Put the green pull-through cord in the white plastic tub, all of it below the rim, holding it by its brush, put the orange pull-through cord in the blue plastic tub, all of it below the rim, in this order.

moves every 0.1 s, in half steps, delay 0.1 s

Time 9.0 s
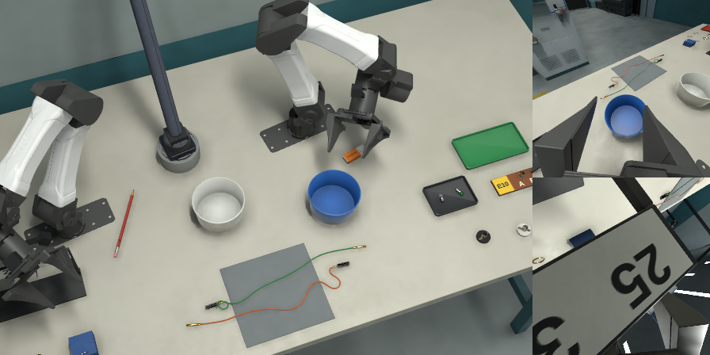C559 R411864401571538441569450552075 L549853476475544414410521537075

hold
R500496500
R503490502
R507474504
R513454509
R526434515503500499500
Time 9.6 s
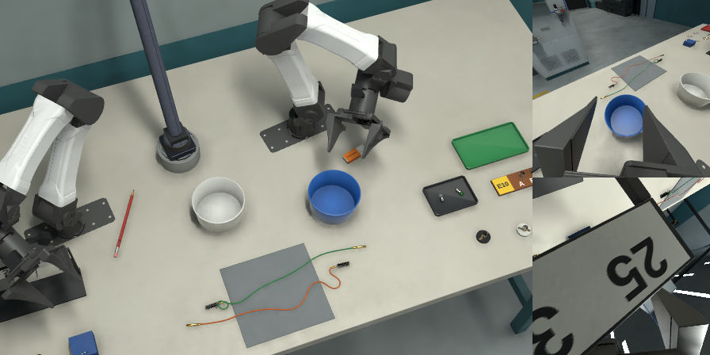C559 R412863401571538441569451553075 L549853476475544414410521537075

R542418523504498498500
R560412528504494501500
R577416532505488503493
R594434529502476511500
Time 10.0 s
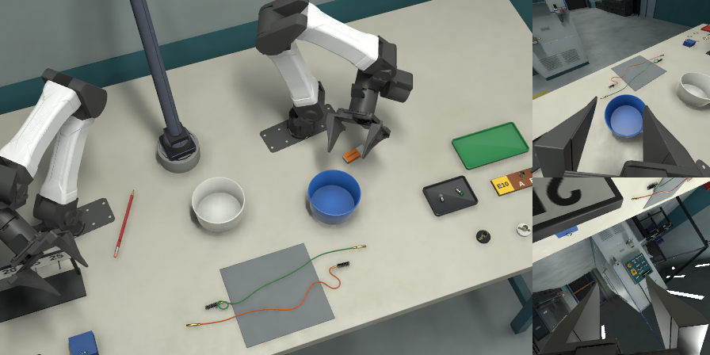C559 R418849403574537444567456559075 L549853476475544414410521537075

R604456521498466518494
R605488508488456528500
R603516497479448534495
R603546489472442539500
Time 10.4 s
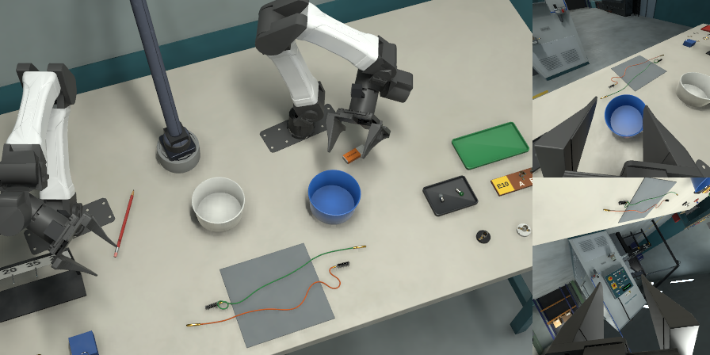C559 R436842409583542463553460575058 L549853476475544414410521537075

R602570484465438539497
R602590481461436537500
R600606476460436536497
R599616474460438531500
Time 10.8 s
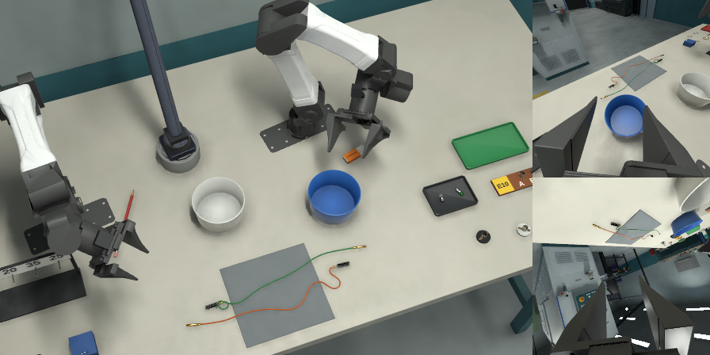C559 R452853411583554488530474592052 L549853476475544414410521537075

R596620475460438528500
R586612476462444525500
R578600477465448520497
R566576477468458515500
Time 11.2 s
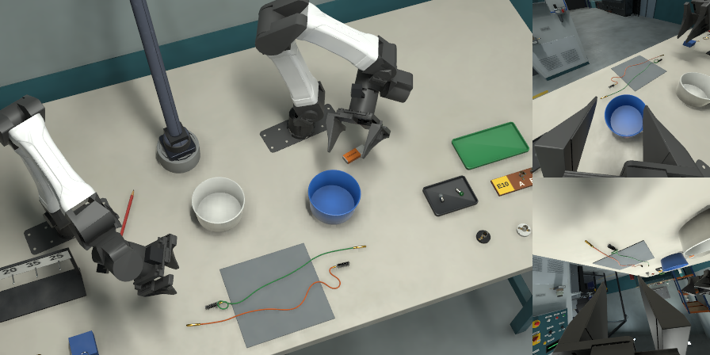C559 R465871410574567506503487599049 L549853476475544414410521537075

R550554478473468508500
R535532483
R522516481486490500500
R514504483
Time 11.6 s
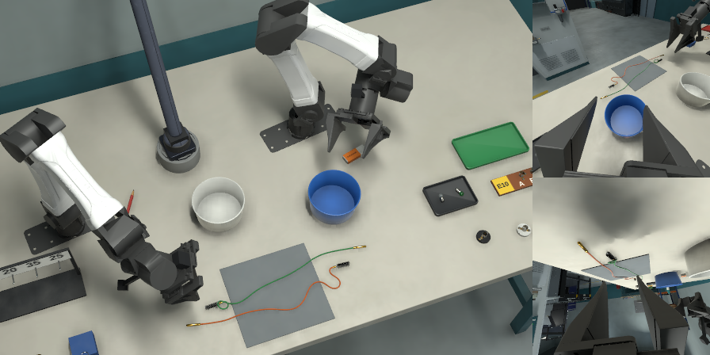C559 R471880410568572512487496599049 L549853476475544414410521537075

hold
R508496488494500498500
R509500489
R512508489497500501496
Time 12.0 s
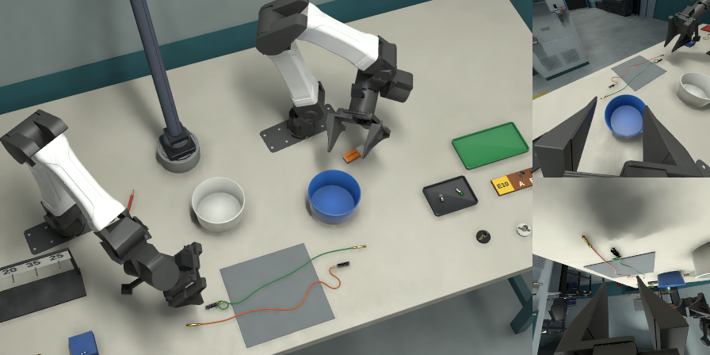C559 R472880409568572512485498599049 L549853476475544414410521537075

R518524488498502503500
R524540485498502506500
R528552483499502509497
R531562479499504509500
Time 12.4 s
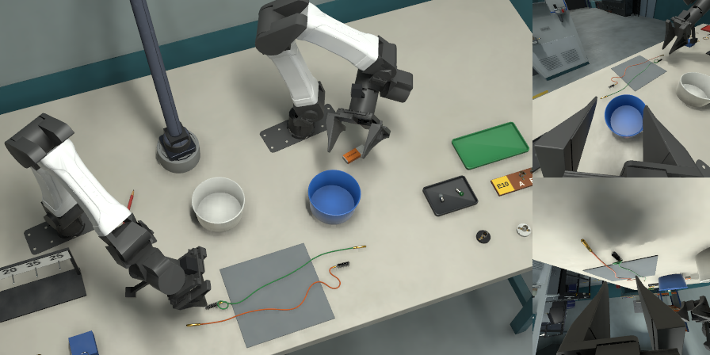C559 R474884408567573513484497599042 L549853476475544414410521537075

R528560480497504508500
R524554482497504505500
R519540486
R516528487
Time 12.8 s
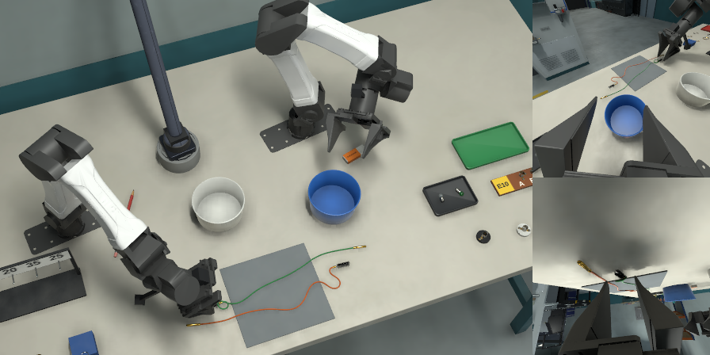C559 R477894407563577514485495599042 L549853476475544414410521537075

R512516489
R508510491
R506508492497502498496
hold
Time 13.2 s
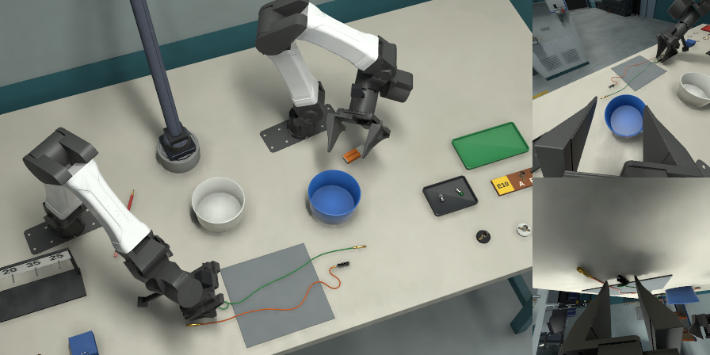C559 R478896407563577513486495599041 L549853476475544414410521537075

R508506488494502498496
hold
R507506486494500498496
hold
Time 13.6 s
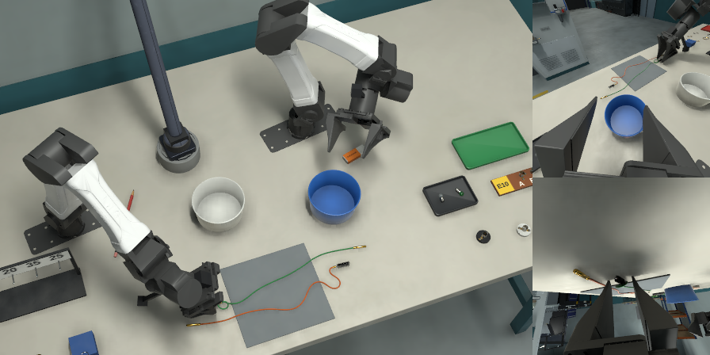C559 R478896408563576515486493599031 L549853476475544414410521537075

R508506484491500499496
hold
R508506481488500499496
R508506481
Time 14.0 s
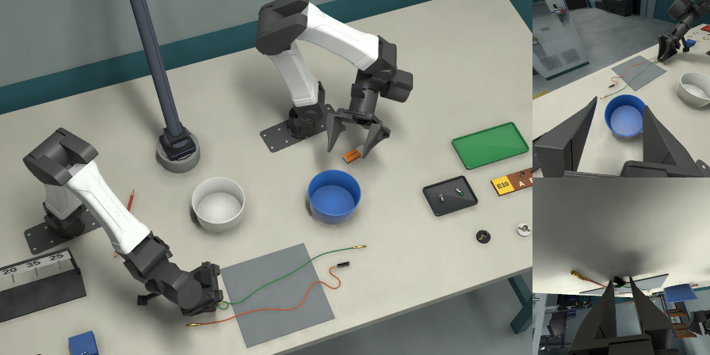C559 R478896408563576515486492599027 L549853476475544414410521537075

R508506481489500498496
hold
R507506483489500498496
hold
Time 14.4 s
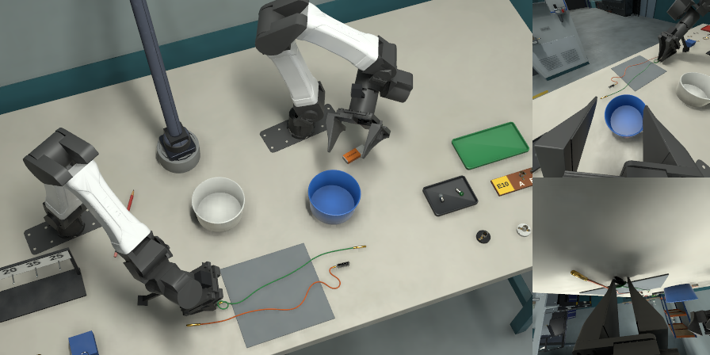C559 R478896408563576515486492599017 L549853476475544414410521537075

R507506483488500499496
hold
R507506483490500501497
hold
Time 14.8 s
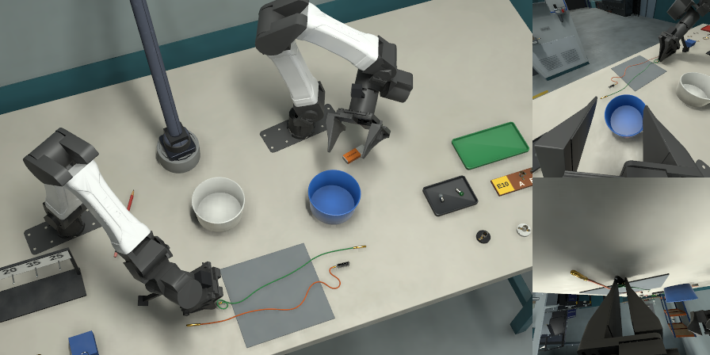C559 R478896408563576515486492599013 L549853476475544414410521537075

R505506482490500501497
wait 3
R504500483489500498500
R504490483489500495500
R503472485488500492500
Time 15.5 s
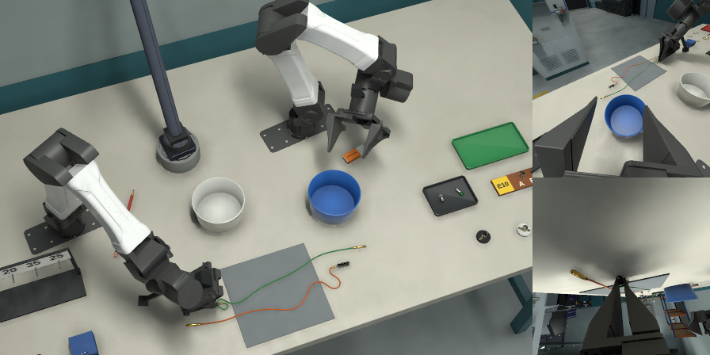C559 R478896408563576515486492599009 L549853476475544414410521537075

R503448488488502489500
R502418497489502488500
R497396505492502487500
R489378512498504489500
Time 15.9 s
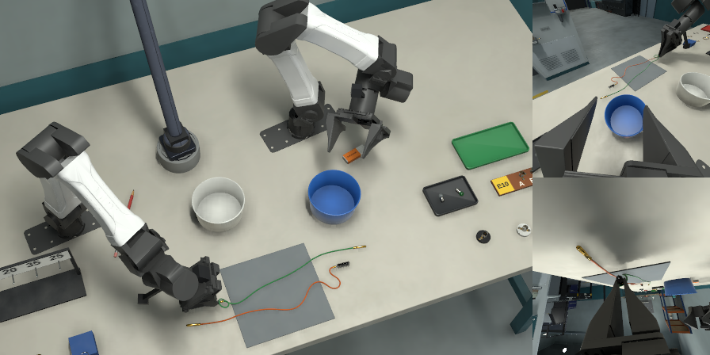C559 R479888406568573510486499599009 L549853476475544414410521537075

R483364518501508491500
R481356526507508493500
R476352532511510495500
R473354537512510496500
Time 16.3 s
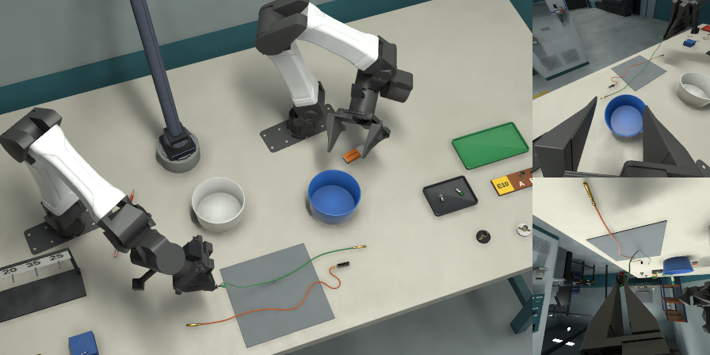C559 R480866406575566504489506599009 L549853476475544414410521537075

R471356540513510499500
R471358543514510500500
R471360543514510500500
R469360542516510501500
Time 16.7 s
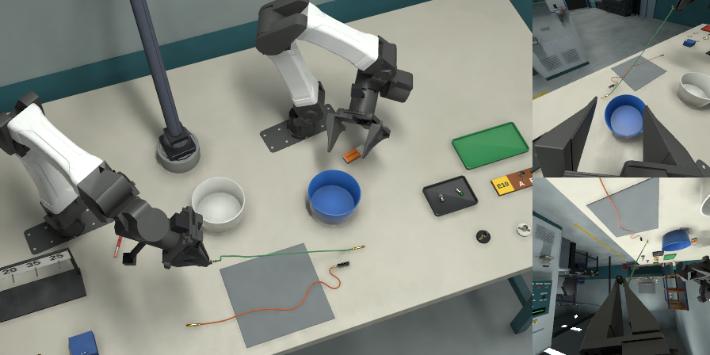C559 R478842408579561501493507600009 L549853476475544414410521537075

R467362543514510500500
R468368541516510501500
R468380541515510503500
R470400538516510506500
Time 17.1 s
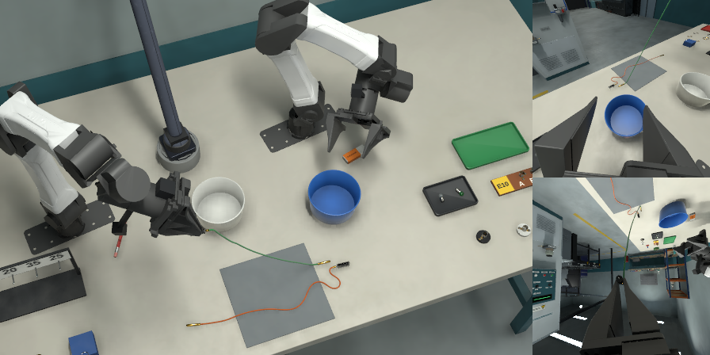C559 R477817412583556499497507600009 L549853476475544414410521537075

R471422533514510507500
R472448527513508509500
R476470522513508509500
R479490517
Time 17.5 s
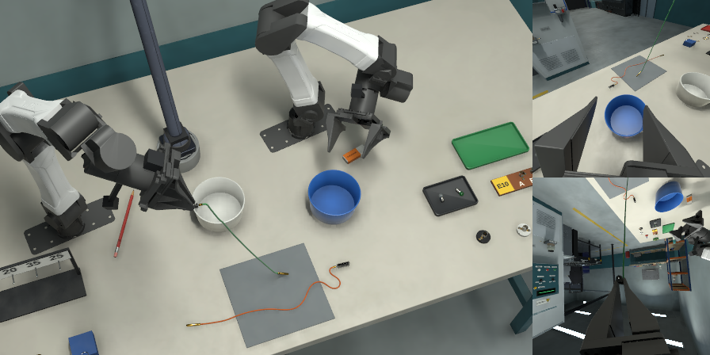C559 R475802415584554498500504600009 L549853476475544414410521537075

hold
hold
hold
hold
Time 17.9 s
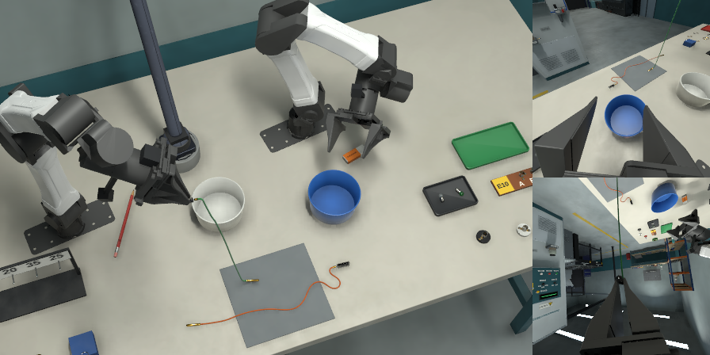C559 R473801417583556498501501600009 L549853476475544414410521537075

hold
hold
hold
hold
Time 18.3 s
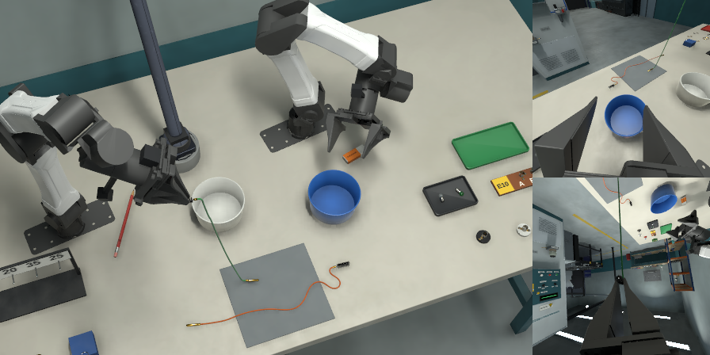C559 R473801417583556499501501600009 L549853476475544414410521537075

hold
hold
hold
hold
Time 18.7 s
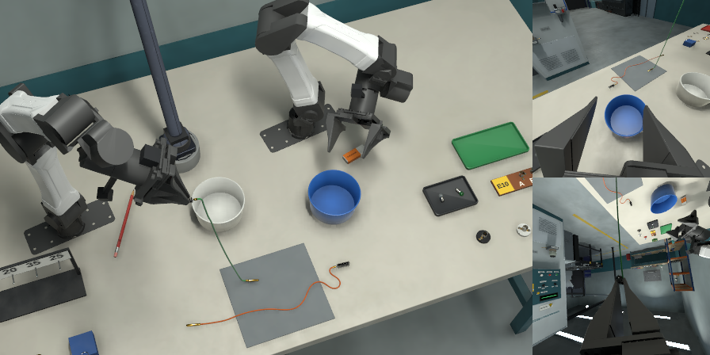C559 R473801417583556499501501600009 L549853476475544414410521537075

hold
hold
hold
hold
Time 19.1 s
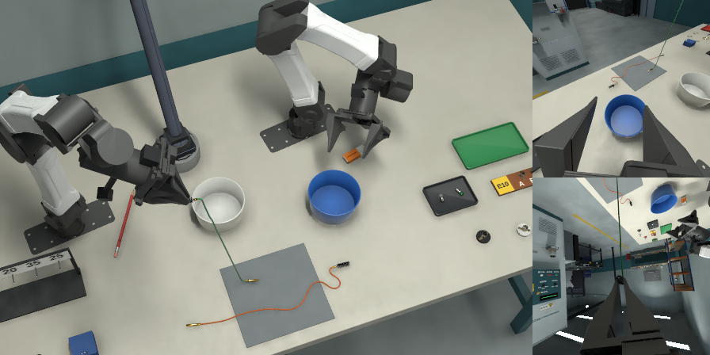C559 R473801417583556499501501600009 L549853476475544414410521537075

hold
hold
hold
hold
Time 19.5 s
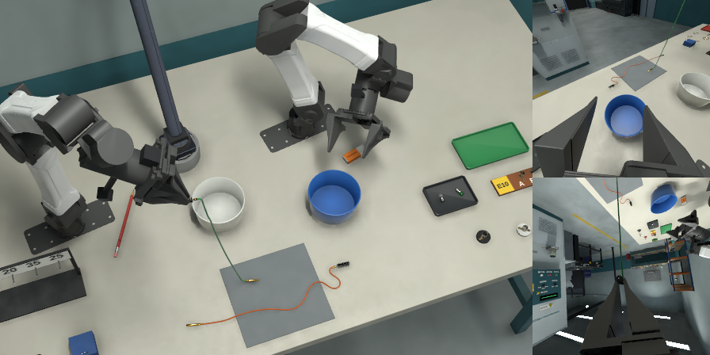C559 R473801417583556499501501600009 L549853476475544414410521537075

hold
hold
hold
hold
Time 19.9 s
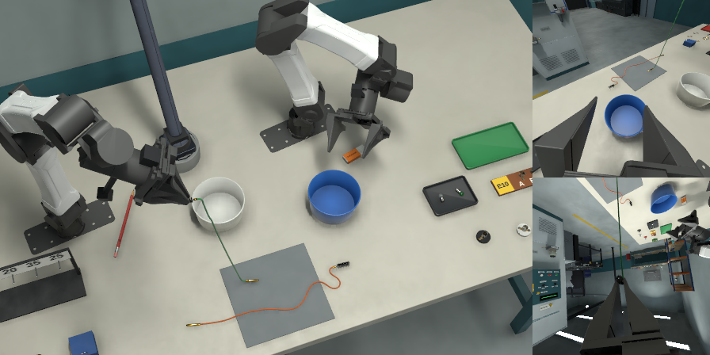C559 R473801417583556499501501600009 L549853476475544414410521537075

hold
hold
R508502503
R520502506501504503500
R539500509502506501500
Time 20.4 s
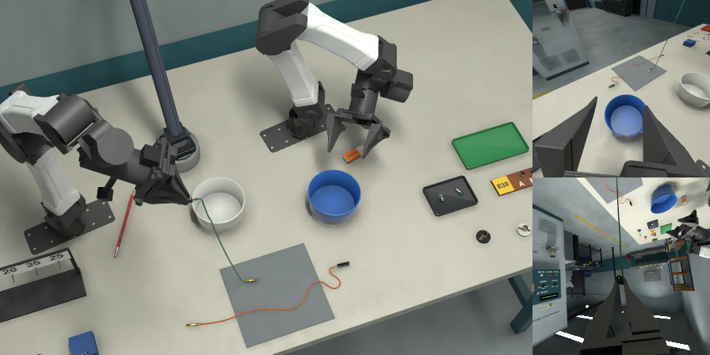C559 R473801417583556499501501600009 L549853476475544414410521537075

R557498512502510501500
R575488509499512497500
R585476509498516492500
R582464507497516486500
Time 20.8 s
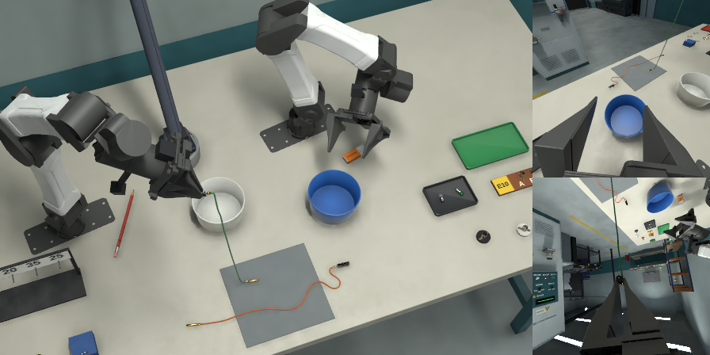C559 R479801421582558500500499600009 L549853476475544414410521537075

R567452504499516480500
R545438504498514474500
R525426509498510470500
R510414521499504466500
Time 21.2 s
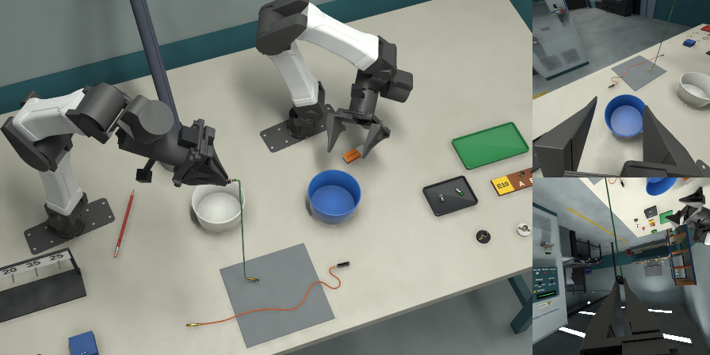C559 R490796423585552496505500600009 L549853476475544414410521537075

R497406537498500463500
R488404554498496463500
R480410566498494467500
R476428573499494476500
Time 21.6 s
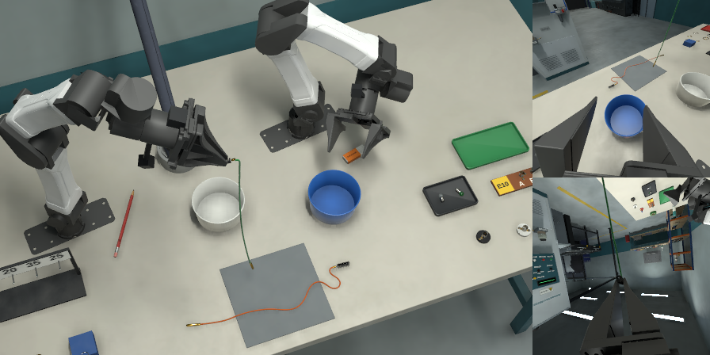C559 R489785428592539496505500600009 L549853476475544414410521537075

R473444576501494484500
R471464579501494491500
R468480580501496498500
R466496580501496506500
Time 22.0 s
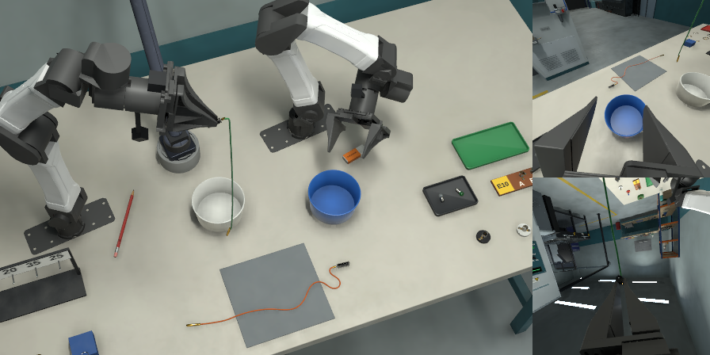C559 R486775440596528502498501600009 L549853476475544414410521537075

R463506577501498510500
R462510571501500513500
R461514565501500513500
R465512556501502513500
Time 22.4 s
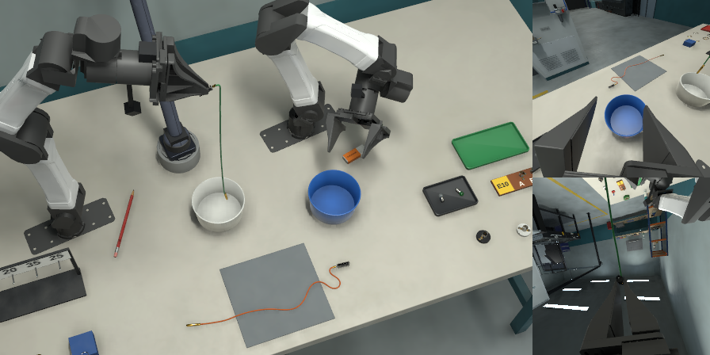C559 R482773454596528509491501600009 L549853476475544414410521537075

R470514545501504513500
R476512532
R482512517501506510500
R487514506
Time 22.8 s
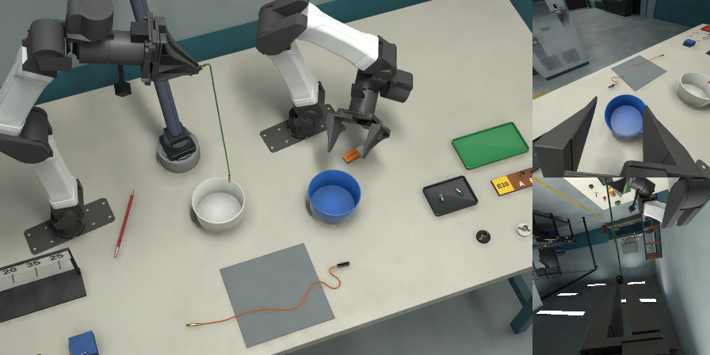C559 R478773464594531512487501599009 L549853476475544414410521537075

R492510497
hold
hold
hold
